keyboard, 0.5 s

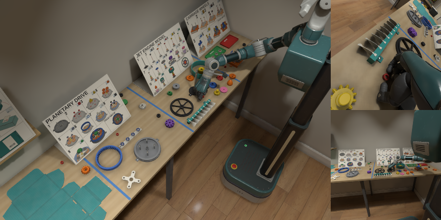R 237 1355 1159, 0 100 0, -55 0 -84, 15, tips 17 26 107, 18 68 107, 6 44 74, -10 40 66, -22 39 60. Base. Camera 1351, 0 79 61, 100 0 0

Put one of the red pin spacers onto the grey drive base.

> a1 x8 thumb 0 5 0 index 0 -7 0
